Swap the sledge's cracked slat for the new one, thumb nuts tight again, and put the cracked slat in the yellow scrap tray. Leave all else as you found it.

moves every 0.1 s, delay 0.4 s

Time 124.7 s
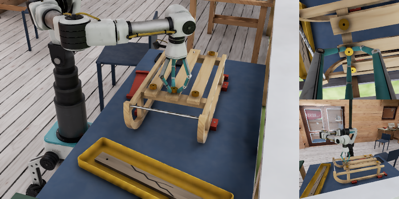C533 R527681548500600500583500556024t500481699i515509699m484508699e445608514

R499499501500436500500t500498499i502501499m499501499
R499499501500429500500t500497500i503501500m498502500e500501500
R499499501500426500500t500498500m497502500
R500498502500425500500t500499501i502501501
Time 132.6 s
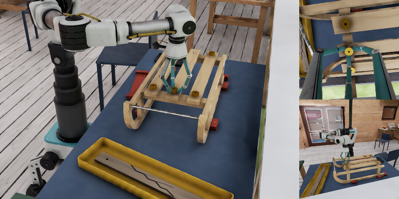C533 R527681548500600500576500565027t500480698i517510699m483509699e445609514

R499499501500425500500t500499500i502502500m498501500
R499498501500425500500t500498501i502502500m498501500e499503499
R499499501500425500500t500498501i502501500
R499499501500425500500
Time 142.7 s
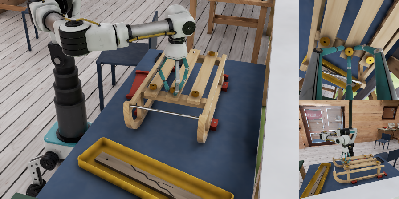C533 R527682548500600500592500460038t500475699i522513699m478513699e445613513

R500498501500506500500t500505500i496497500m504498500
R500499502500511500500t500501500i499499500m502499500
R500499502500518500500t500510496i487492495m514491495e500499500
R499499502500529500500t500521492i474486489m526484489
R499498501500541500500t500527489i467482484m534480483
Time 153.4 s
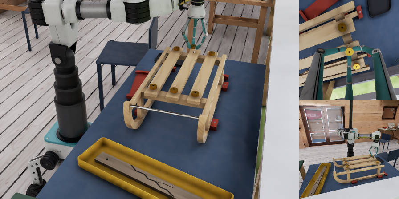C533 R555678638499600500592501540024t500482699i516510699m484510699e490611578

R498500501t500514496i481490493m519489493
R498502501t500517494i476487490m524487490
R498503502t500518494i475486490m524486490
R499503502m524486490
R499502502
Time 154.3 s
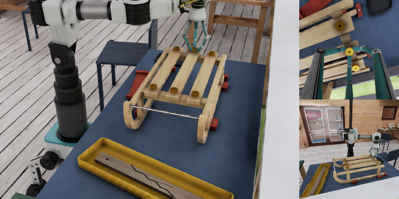C533 R556680639500600500592500540023t500483698i516510699m485510699e490612578

hold
hold
R500500501500506500500
R500500501500514500500
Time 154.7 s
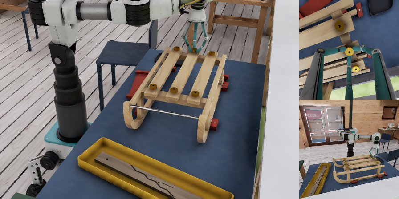C533 R555681638500600500592500540023t500483698i516510699m484509699e490613578

R500500502500527500500
R500500502500540500500
R500500502500554500500
R500500502500564500500
R500500501500571499500
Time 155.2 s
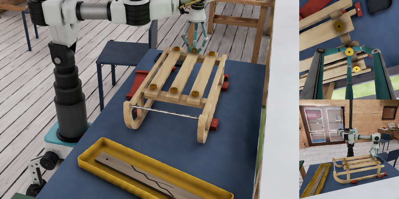C533 R555681638500600500596500528023t500483699i516509699m485510699e490613578

R500500501500574499500
R500500501500576500500
R500500501500576500500
R500500501500576500500i475488490m525486490
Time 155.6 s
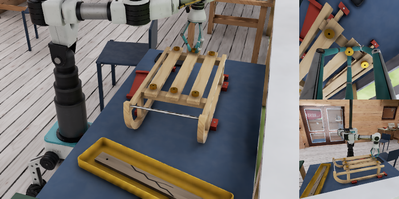C533 R555681639500600500594500465023t500483699i516509699m485510699e490613578

R500500501500576500500
R499500501500576500500
R499500501500576500500
R499500501499576500500
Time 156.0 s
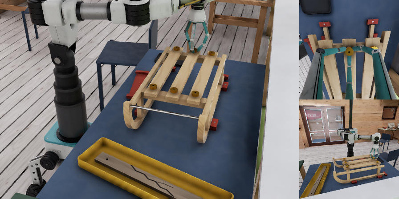C533 R556681639500600500547500412023t500483698i516509699m485510699e490613578

R499500501499576500500
R499500501500576500500
R499500501500576500500
R499500501500575500500e500497501
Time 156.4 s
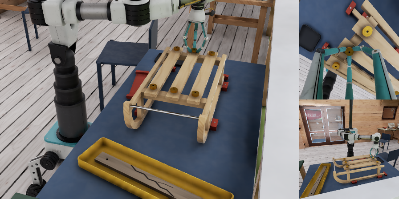C533 R556681639500600500466500406023t500483698i516510699m485510699e490613578

R499500501500575500500
R499500501500575500500
R498500501500576500500
R499500501500576500500
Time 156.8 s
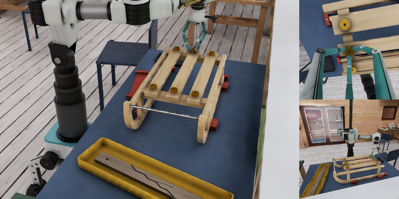C533 R556681639500600500404500473023t500483698i516510699m485510699e490612578

R499500501500576500500
R499500502500576500500
R499500502500575500500
R499500502500575500500
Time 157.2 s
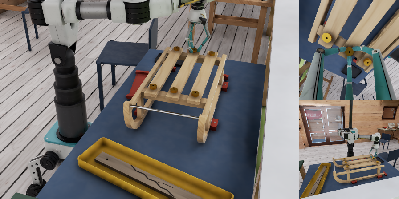C533 R556681638500600500415500553023t500483698i516510699m485510699e490611578

R499500502500575500500
R499500502500572500500
R499500502500565500500t500517495i474489490m524485489
R499500502500546500500
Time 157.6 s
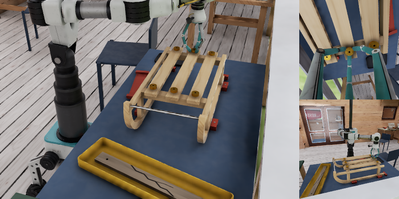C533 R556681638500600500482500598023t500483698i516509699m485510699e490611578

hold
hold
R499500502500503500500
hold
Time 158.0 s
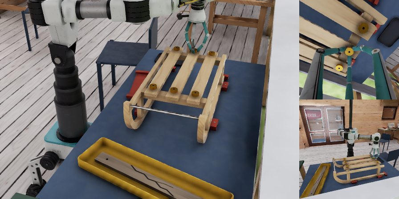C533 R556681638500600500552500585023t500482699i516510699m485509699e490610578

hold
hold
R499499501
hold
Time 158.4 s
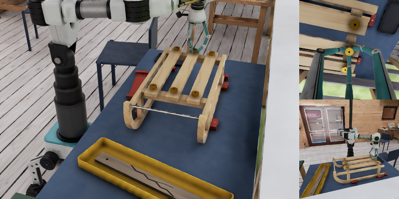C533 R556681638500600500560500580023t500482699i515510699m485509699e490610578

hold
Ri475487490m525487490
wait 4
R499500502500497500500t500512496i482491493m518490493
R500500502500491500500t500503499i495497498m505497498
R500500503500478500500t500499500i501500500m499500500
R500500502500464500500t500499500i501501500m499501500
R500500502500448500500t500499500i502501500m499502500
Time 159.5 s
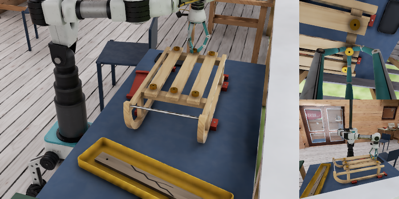C533 R556681638500600500560500580023t500483699i515510699m485509699e490610578

R499500501500437500500t500499500i502501500m499502500
R499499501500429500500t500497500i503502500m497502500
R499499501500426500500
R499499501500425500500i502501500m498501500
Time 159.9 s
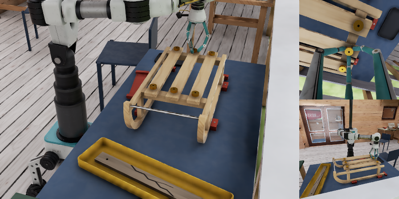C533 R556681639500600500530500595029t500479699i517511699m482510699e490611578

R499499501500425500500t500499500
R499499501500425500500t500499500i501500500
R499499501500424499500i501500500m499500500
R499499502500424499500
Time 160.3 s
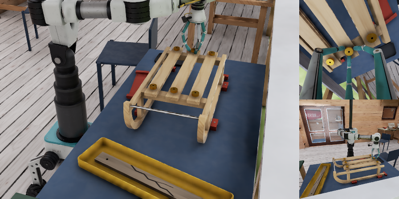C533 R556681639500600500453500588035t500476699i520513699m479512699e490611578

R499499502500424499500
R499498501500425500500
R499498501500425500500
R499499501500425500500
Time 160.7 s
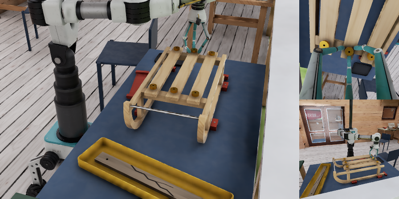C533 R556681639500600500406500534037t500475699i521513699m479512699e490612578

R499499501500425500500
R499499501500424500500
R499498501500424499500
R499499501500424499500
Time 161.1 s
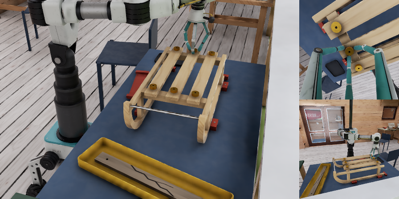C533 R556681639500600500412500453037t500475699i521513699m478512699e490612578

R499499501500425499500
R499499501500425500500
R499498501500425500500
R499498501500425500500
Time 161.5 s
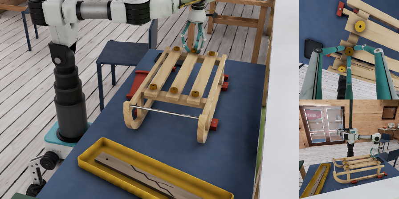C533 R556681639500600500476500403037t500475699i521513699m478512699e490612578

R499498501500424500500
R499499501500424500500
R499499501500424500500
R499499502500425500500
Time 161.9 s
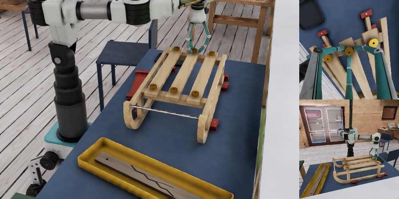C533 R556681639500600500555500417037t500475699i521513699m478512699e490612578

R499499501499429500500
R499499501499449500500
R499499501500471500500
hold
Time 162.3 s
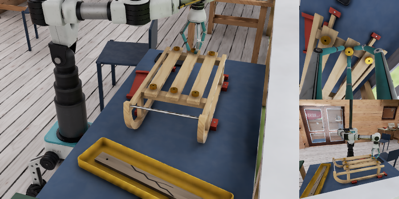C533 R556681639500600500599500485037t500475699i521513699m478512699e490613578

hold
hold
hold
Rt500504500i497497500m504498500
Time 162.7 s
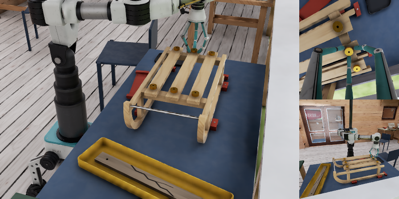C533 R556681639500600500592500538037t500475699i521513699m478512699e490613578

R499499501499501500500
R499499501499503500500t500504500i497498500m504498500
R499499501500506500500t500504500i496498500m504498500
R499499501500511500500t500504500m504498500
R499499501500518500500t500500501i500501500m501500500
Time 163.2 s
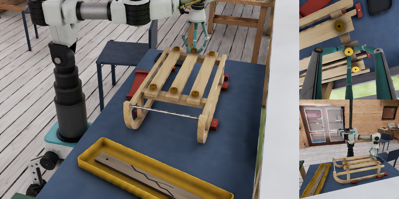C533 R556681639500600500592500540031t500478699i519511699m481511699e490613578

R500499501500529500500t500510497i488493496m512492496
R500499502500542500500t500519493i476487490m523485490
R499499501500555500500t500524490i471484487m528481486
R499499501500565500500t500519493i477488491m522485490
